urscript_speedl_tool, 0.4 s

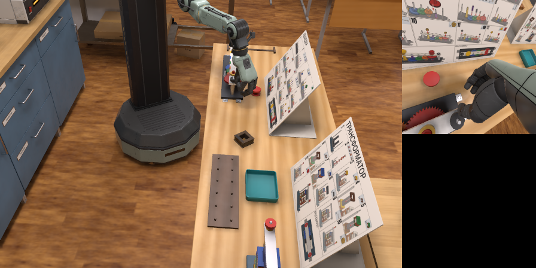R 190 965 1413, -23 93 30, 56 37 -74, 39, tips 24 30 148, 31 88 150, 8 88 150, -13 48 80. Base. Camera 1053, 1 66 75, 100 -2 0

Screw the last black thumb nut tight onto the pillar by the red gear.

speedl(in_tool([-0.022, -0.048, 0.020, 0.00, 0.00, 0.00]), a=5)
rq_move(153)
set_thumb([-0.012, -0.015, 0.003])
set_index([0.000, 0.000, 0.000])
set_middle([0.000, 0.000, 0.000])
set_ring([0.000, 0.000, 0.000])
set_base([0.001, 0.000, -0.002])
